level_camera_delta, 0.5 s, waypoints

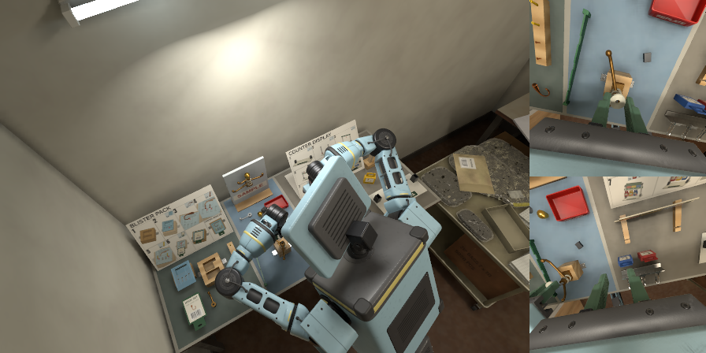R 110 1148 646, 0 100 -1, 89 0 46, 34. L -64 1240 517, -1 100 0, 88 1 47, 25. Base. Camera 1394, -9 82 56, 99 11 0

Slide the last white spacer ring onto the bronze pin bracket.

R500500500499499501500 L505504493500500500475 B500500500
